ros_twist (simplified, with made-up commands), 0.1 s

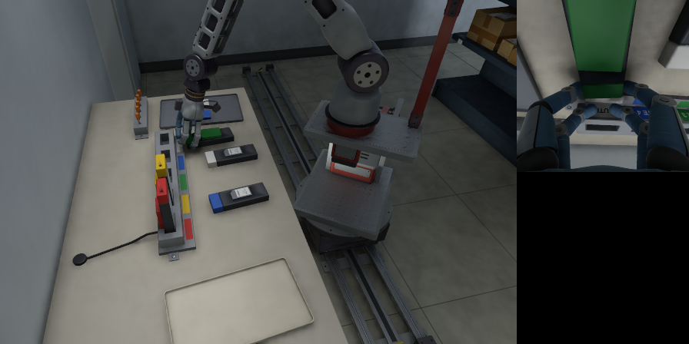R 553 -475 33, 22 -22 -95, 71 71 0, 53, tips 19 -34 147, 18 35 147, -18 17 143, -18 -17 143. Base. Camera 1335 142 744, -68 -31 -66, -42 91 0

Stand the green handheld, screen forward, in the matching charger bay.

twist: {linear: {x: -0.002, y: 0.003, z: 0.126}, angular: {x: 0.20, y: 0.19, z: 0.00}}
gripper: {position: 0.038}
thumb: {thumb_x: 0.000, thumb_y: 0.000, thumb_z: 0.000}
index: {index_x: 0.000, index_y: 0.000, index_z: 0.000}
middle: {middle_x: 0.000, middle_y: 0.000, middle_z: 0.000}
ring: {ring_x: 0.000, ring_y: 0.000, ring_z: 0.000}
cmd_vel: {linear: {x: 0.000, y: 0.000}, angular: {z: 0.00}}
